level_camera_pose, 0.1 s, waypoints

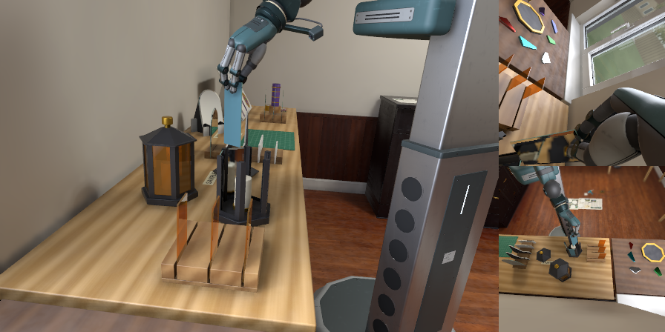R -28 75 699, -31 94 14, -59 -7 -80, 0, tips 15 40 123, 21 51 125, 4 50 125. Base. Camera 1123, 2 33 94, 100 -5 0
R493519425469594514441493420000t500500500i500500500m500500500 B500500500

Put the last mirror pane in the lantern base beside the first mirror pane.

R493519424468594514443493418000t506541473i497471482m502483490
